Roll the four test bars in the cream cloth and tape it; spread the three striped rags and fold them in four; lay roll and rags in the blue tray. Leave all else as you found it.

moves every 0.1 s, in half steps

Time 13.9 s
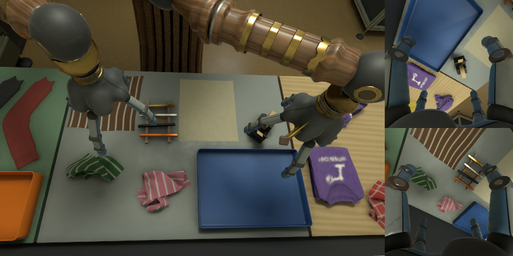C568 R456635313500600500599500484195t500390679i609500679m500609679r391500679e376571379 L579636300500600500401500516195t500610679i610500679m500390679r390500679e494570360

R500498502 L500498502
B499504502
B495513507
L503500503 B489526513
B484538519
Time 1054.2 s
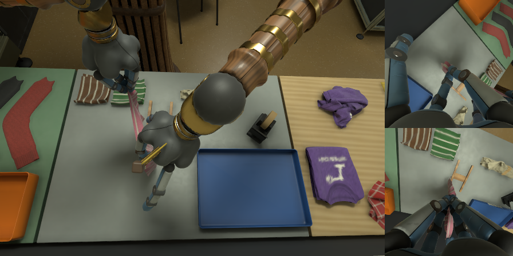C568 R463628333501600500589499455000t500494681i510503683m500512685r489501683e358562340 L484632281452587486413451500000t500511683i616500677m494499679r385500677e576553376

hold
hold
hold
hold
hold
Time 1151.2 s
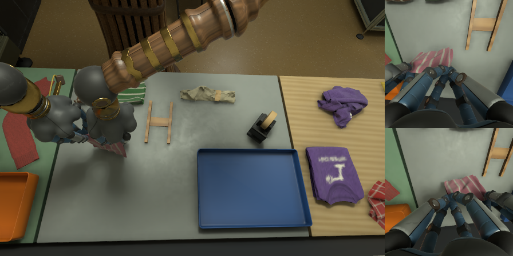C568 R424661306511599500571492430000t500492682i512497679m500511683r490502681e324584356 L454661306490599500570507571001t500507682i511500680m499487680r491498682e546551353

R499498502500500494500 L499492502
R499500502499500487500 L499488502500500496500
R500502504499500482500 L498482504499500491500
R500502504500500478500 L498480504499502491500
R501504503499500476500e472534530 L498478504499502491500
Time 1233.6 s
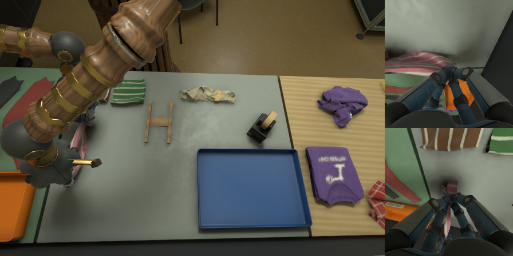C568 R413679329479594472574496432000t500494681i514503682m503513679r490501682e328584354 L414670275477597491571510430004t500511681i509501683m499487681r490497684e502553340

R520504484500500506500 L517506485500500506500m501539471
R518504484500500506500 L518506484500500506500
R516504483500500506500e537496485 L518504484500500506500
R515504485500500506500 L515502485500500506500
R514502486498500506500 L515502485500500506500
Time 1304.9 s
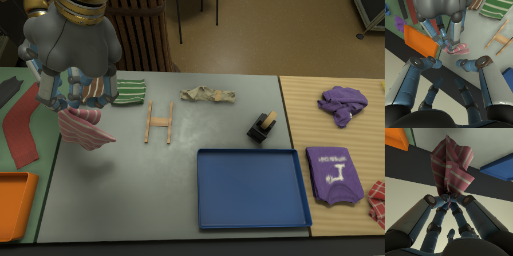C568 R430622313522550417586450493003t500489680i513502681m500512681r490498683e314565356 L450595306458589484531531590056t500538679i537500679m500462679r463500679e567519374

R490484504524508488500 L549516507489514511500
R489482506529508488500 L549518507489514511500
R487482505529508488500e477480514 L547520507488514512500
R489482506527508487500 L544520508488514512500
R488482508526508489500 L537520509489514511500e537562535
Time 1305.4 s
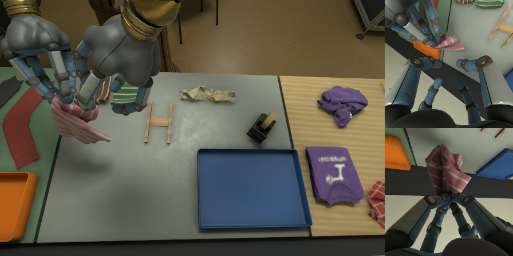C568 R427618315523567430579445473003t500490680i513502681m500512681r490498683e308561360 L463600307446582481538545581056t500538679i538500679m500462679r462500679e583535386

R488482508525508491500 L531522509492512510500e527552529
R489482506525504497500 L522524509495506511500e525554528
R491484507524500504500m500462471 L518524510499500513500
R492484508521498507500 L515526511500498511500
R492482508521498507500 L514528512500498511500
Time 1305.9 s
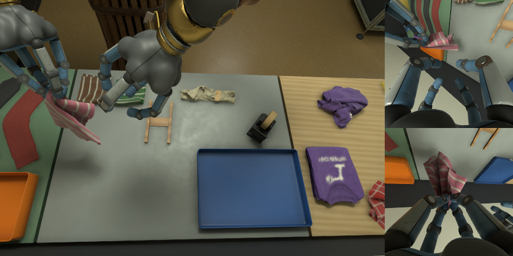C568 R425614317522581446578452459003t500490680i513502681m500512681r490498683e306555361 L469607309437575480537552577056t500538679i538500679m500462679r462500679e590549394

R490480509521498507500 L514528514500498511500
R490482509519498506500 L514530514500498511500
R490484509519498506500 L511532515501500509500
R491482507519498506500 L511534515502498510500e508546523
R492484508519498506500e511476494 L508534516502498512500e505548524
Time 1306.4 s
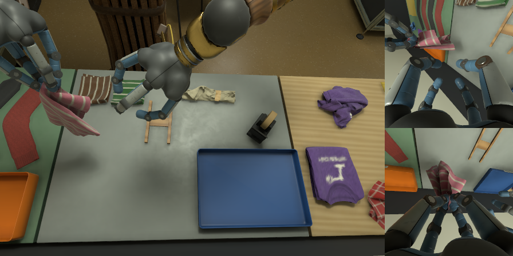C568 R423610319518591462581465453002t500490680i513502682m500512681r490498683e307548360 L473616313430568480531555578056t500538679i538500679m500462679r462500679e594562403

R492486508521498507500 L508536516500498511500
R493486506521498507500 L506536518500498511500
R496488505523498507500 L505536519500498511500
R497492503525498508500 L502538520499498513500
R497496501523498507500 L500540520501498513500e497562533
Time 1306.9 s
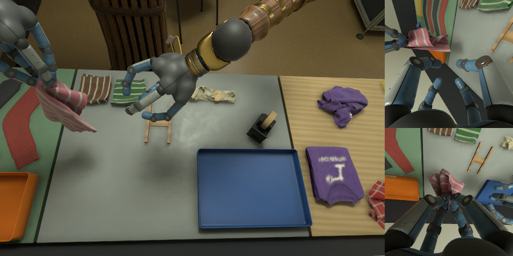C568 R421607321512598482584481449002t500490680i513502682m500512681r490498683e312544357 L474626317423560478523558578056t500538679i538500679m500462679r462500679e595578413

R497498501516498504500 L498542521499498513500e495558533
L492544525497496512500
L483548530496494514500
L478550532496492514500
L476550531495492513500
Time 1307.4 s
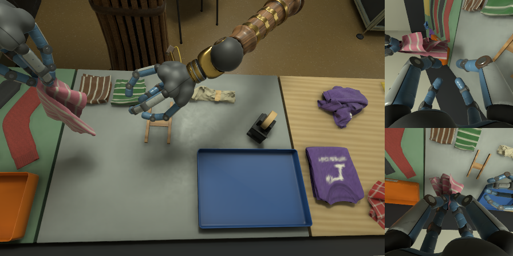C568 R421607321510599489584486448002t500490680i513502682m500512680r490498683e313544356 L472639323417549473511562578056t500538679i538500679m500462679r462500679e593596425

R499498502 L477546529495494513500e478562543
L479540524495496511500
L484530517499496508500
L489514511
L496502505
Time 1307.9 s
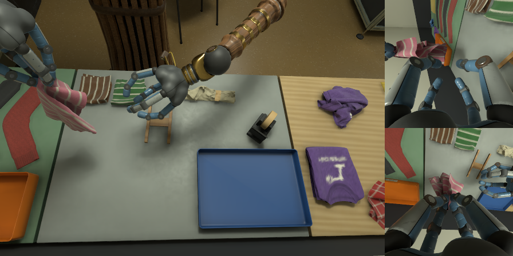C568 R421607321510599489584486448002t500490680i513502682m500512680r490498683e314544356 L467648328414540468502565576056t500538679i538500679m500462679r462500679e588609435

hold
hold
hold
hold
R497498503
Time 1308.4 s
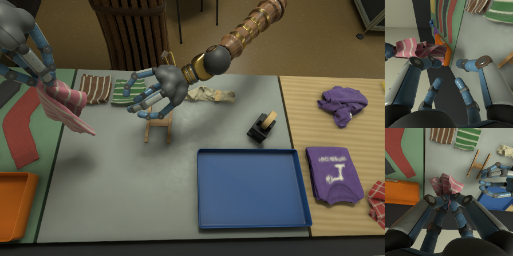C568 R421607321510599489584486448002t500490680i513502682m500512680r490498683e314544356 L467648328414541469503565576056t500538679i538500679m500462679r462500679e589609435

L497498503
hold
R497500503
hold
hold
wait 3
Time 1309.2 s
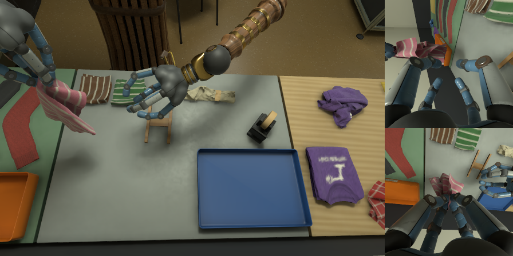C568 R421607321510599489584486448002t500490680i513502682m500512680r490498683e313544356 L467648328414541469503565576056t500538679i538500679m500462679r462500679e589609434

L490500494497506501500t500503500i503500500m500497500r497500500
L483500484496512500500
R497498501 L476500475493516501500
L469500470490520502500
L464500466490524502500
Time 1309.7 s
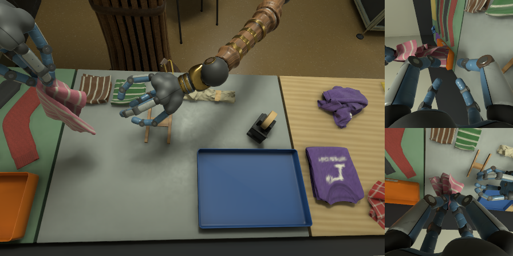C568 R421607321510599489584486448002t500490680i513502682m500512680r490498683e313544356 L463648324411539476509568573062t500541679i540500679m500459679r460500679e583614426

L463500463490526502500
L460500460490528504500e454516414
L459502459490528504500
L460500460488528502500
L462500462488526502500
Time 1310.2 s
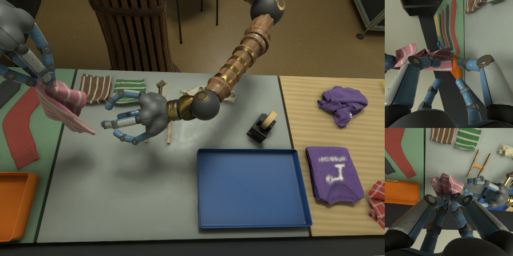C568 R421607321510599489584486448002t500490680i513502682m500512680r490498683e313544356 L453649314406534497525574562062t500541679i541500679m500459679r459500679e570618404

L464500466490524502500
L468500472492520503500
L477498477493516501500
L483498484495512502500e470488457
L490498492
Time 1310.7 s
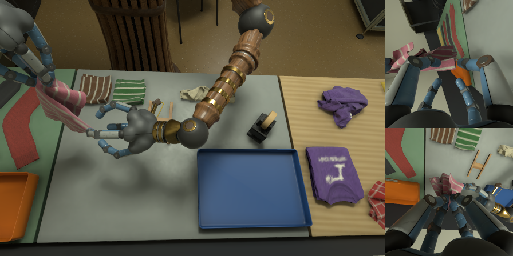C568 R421607321510599489584486448002t500490680i513502682m500512680r490498683e313544356 L445649305406532514535580549062t500541679i541500679m500459679r459500679e559616388

hold
hold
hold
L490502502
L481504503
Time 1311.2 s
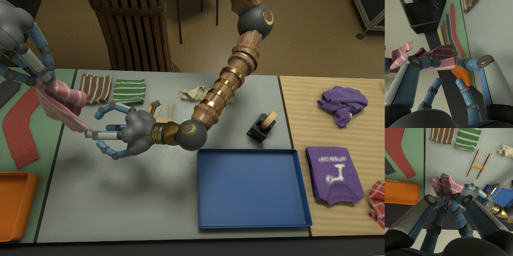C568 R421607321510599489584486448002t500490680i513502682m500512680r490498683e313544356 L444649305406532514535580549062t500541679i541500679m500459679r459500679e559616387

L474506504
L470506505
L468506504
L468506504e483498484
L473504502e485496483
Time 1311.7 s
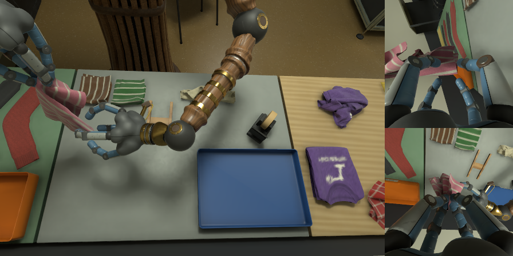C568 R421607321510599489584486448002t500490680i513502682m500512680r490498683e313544356 L436651306406532515535580549062t500541679i541500679m500459679r459500679e555618385

L481502503
L490502502
hold
hold
hold
Lt500495500i495500500m500506500r505500500
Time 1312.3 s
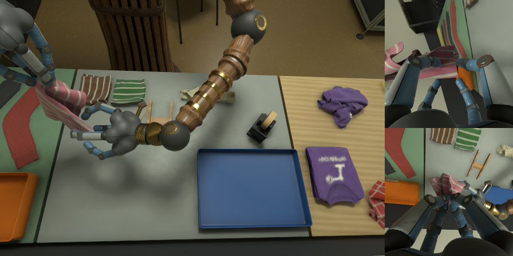C568 R421607321510599489584486448002t500490680i513502682m500512680r490498683e313544356 L433652306406532514535580549062t500541679i541500679m500459679r459500679e554618384

hold
Lt500495500i495500500m500506500r505500500
Lt500495500i495500500m500506500r505500500
Lt500495500i495500500m500506500r505500500
Lt500495500i495500500m500506500r505500500
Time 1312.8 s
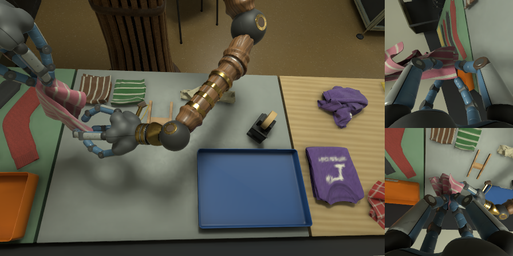C568 R421607321510599489584486448002t500490680i513502682m500512680r490498683e313544356 L433652306406532514535580549045t500533679i533500679m500468679r467500679e554618384

Lt500495500i495500500m500506499r505500500
Lt500495500i495500500m500506499r505500500
Lt500495500i494500500m500506500r506500500
Lt500495500i494500500m500505500r506500500
Lt500495500i494500500m500505500r506500500
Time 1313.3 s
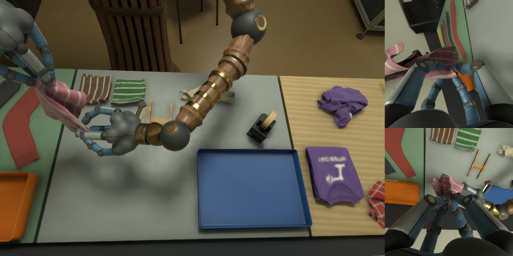C568 R421607321510599489584486448002t500490680i513502682m500512680r490498683e313544356 L433652306406532514535580549029t500525679i526500679m500476679r474500679e554618384

Lt500495500i494500500m500506500r506500500
Lt500495500i494500500m500505500r506500500
Lt500495500i494500500m500506500r506500500
Lt500495500i494500500m500506500r506500500
Lt500495500i493500499m500506499r507500499
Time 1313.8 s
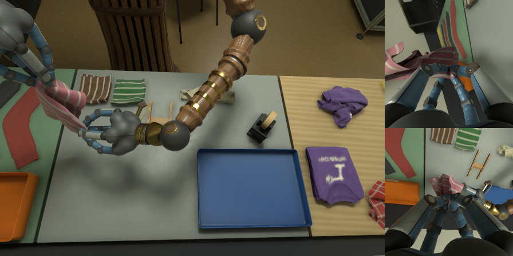C568 R421607321510599489584486448002t500490680i513502682m500512680r490498683e313544356 L433652306406532514535580549013t500517679i517500680m500484680r483500680e554618384

Lt500495500i493500499m500506499r507500499
Lt500495500i493500499m500506499r507500499
Lt500494499i493500499m501506499r507500499
Lt500493499i492500499m501508499r504501498
Lt500495498i490499500m501510500
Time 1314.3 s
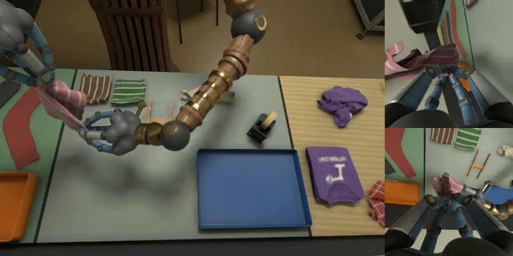C568 R421607321510599489584486448002t500490680i513502682m500512680r490498683e313544356 L433652306406532514535580549006t500513681i513501682m499487681r486498682e554618384

Lt500497498i496499497m501511499
Lt500492496i487499492m502513494r512502495
Lt500483491i474498482m502525482r525502486
Lt500474484i462497472m502536470r536501475
Lt500472482i459498469m502540467r540502471
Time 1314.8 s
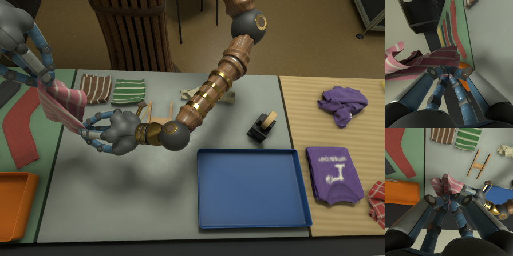C568 R421607321510599489584486448002t500490680i513502682m500512680r490498683e313544356 L433652306406532514535580549002t500510680i511502681m497489683r486497681e554618384

Lt500474482
hold
hold
hold
hold
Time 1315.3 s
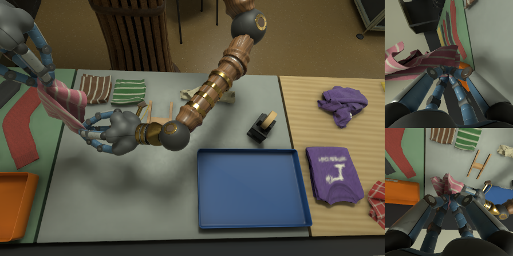C568 R421607321510599489584486448002t500490680i513502682m500512680r490498683e313544356 L433652306406532514535580549001t500509679i511500681m497488682r487496680e554618384

hold
hold
hold
hold
hold
L498498504
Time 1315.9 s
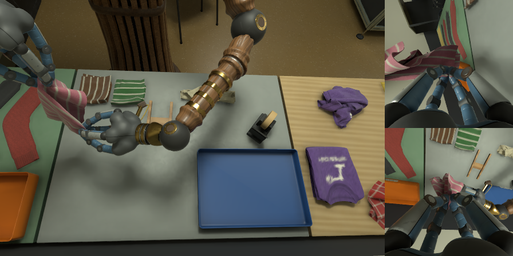C568 R421607321510599489584486448002t500490680i513502682m500512680r490498683e313544356 L433652306406532514535580549001t500509679i511500681m497488682r487496680e554618384

hold
hold
L499498502
hold
hold
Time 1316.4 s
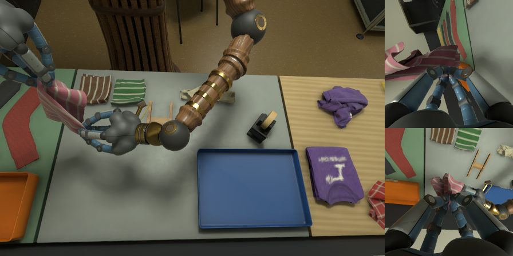C568 R421607321510599489584486448002t500490680i513502682m500512680r490498683e313544356 L433652306406532514535580549001t500509679i511500681m497488682r487496680e554618384

hold
hold
hold
hold
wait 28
R498500504 L501496498500502496500
